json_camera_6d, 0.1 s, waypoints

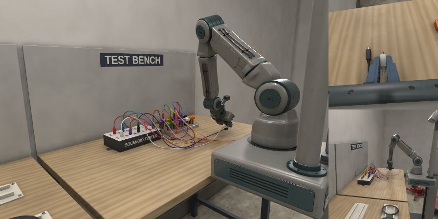R 360 84 1240, 55 52 65, 68 16 -71, 11. Base. Camera 377, -1 -98 -20
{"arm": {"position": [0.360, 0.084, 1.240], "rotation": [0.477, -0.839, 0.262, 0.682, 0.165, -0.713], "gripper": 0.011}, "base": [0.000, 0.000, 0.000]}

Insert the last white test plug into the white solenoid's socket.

{"arm": {"position": [0.314, 0.031, 1.245], "rotation": [0.703, -0.624, 0.340, 0.590, 0.246, -0.769], "gripper": 0.000}, "base": [0.000, 0.000, 0.000]}
